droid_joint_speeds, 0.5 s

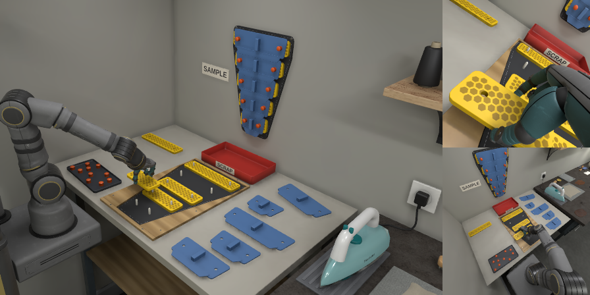R joints 15 -16 -24 138 44 41 -63, 356 -100 66, 3 28 -96, 100 -3 2, 35, tips 13 6 104, 13 69 105, 5 38 53. Torso joints 483. Base. Camera -373 -1127 809, 66 60 -44, 69 -72 4

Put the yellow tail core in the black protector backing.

[0.15, 0.25, -0.44, -0.12, 0.06, 0.34, -0.57, 0.75, 0.000, 0.000, 0.000, 0.000, 0.000, 0.000, 0.000, 0.000, 0.000, 0.000, 0.000, 0.000, 0.000]
